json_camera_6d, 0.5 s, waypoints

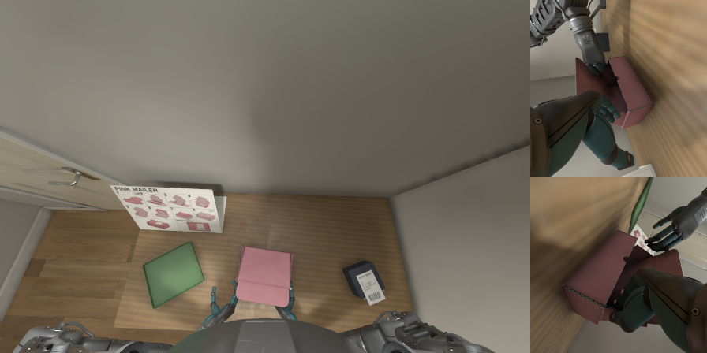R 92 446 743, 33 -76 56, -94 -30 15, 0, tips 16 33 123, 21 45 124, 7 46 123, -12 57 119. L -166 454 722, -19 -59 79, -98 17 -10, 68, tips 15 -5 124, 21 -88 125, 4 -88 125, -13 -89 122. Base. Head 0 69. Camera 950, 0 -36 -93
{"right": {"position": [0.092, 0.446, 0.743], "rotation": [-0.055, 0.574, 0.817, -0.942, -0.302, 0.149], "gripper": 0.000, "thumb": [0.016, 0.033, 0.123], "index": [0.021, 0.045, 0.124], "middle": [0.007, 0.046, 0.123], "ring": [-0.012, 0.057, 0.119]}, "left": {"position": [-0.166, 0.454, 0.722], "rotation": [0.073, 0.792, 0.606, -0.980, 0.170, -0.104], "gripper": 0.068, "thumb": [0.015, -0.005, 0.124], "index": [0.021, -0.088, 0.125], "middle": [0.004, -0.088, 0.125], "ring": [-0.013, -0.089, 0.122]}, "base": [0.000, 0.000, 0.000], "head": [-0.002, 1.200]}

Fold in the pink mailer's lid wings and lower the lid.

{"right": {"position": [0.092, 0.446, 0.744], "rotation": [-0.052, 0.576, 0.816, -0.941, -0.301, 0.153], "gripper": 0.000, "thumb": [0.024, 0.066, 0.107], "index": [0.018, 0.021, 0.109], "middle": [0.005, 0.039, 0.118], "ring": [-0.012, 0.057, 0.119]}, "left": {"position": [-0.190, 0.385, 0.705], "rotation": [0.271, 0.955, 0.120, -0.917, 0.294, -0.268], "gripper": 0.068, "thumb": [0.015, -0.005, 0.125], "index": [0.021, -0.088, 0.125], "middle": [0.004, -0.088, 0.125], "ring": [-0.013, -0.089, 0.121]}, "base": [0.000, 0.000, 0.000], "head": [-0.001, 1.200]}
